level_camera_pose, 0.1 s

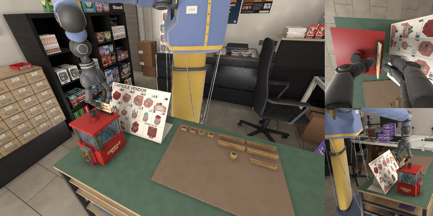R -311 370 631, 4 100 7, 46 -8 89, 20, tips 0 -22 176, 15 20 178, -15 21 178. Base. Camera 650, -1 55 84, 100 2 0
R422593408504600507546492589020t500500500i500500500m500500500 B500500500

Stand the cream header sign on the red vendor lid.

R424584408504600507546492589020
